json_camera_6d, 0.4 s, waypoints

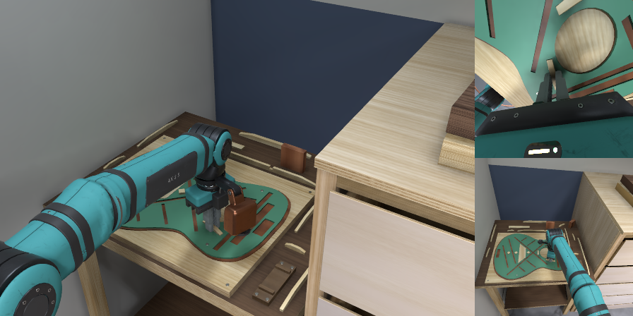R -59 157 1218, 1 83 56, 75 -38 54, 9. Camera 822, -2 -83 -56
{"arm": {"position": [-0.059, 0.157, 1.218], "rotation": [-0.656, -0.415, 0.630, 0.754, -0.376, 0.538], "gripper": 0.009}}

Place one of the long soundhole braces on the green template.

{"arm": {"position": [-0.059, 0.157, 1.218], "rotation": [-0.656, -0.415, 0.630, 0.754, -0.377, 0.538], "gripper": 0.024}}
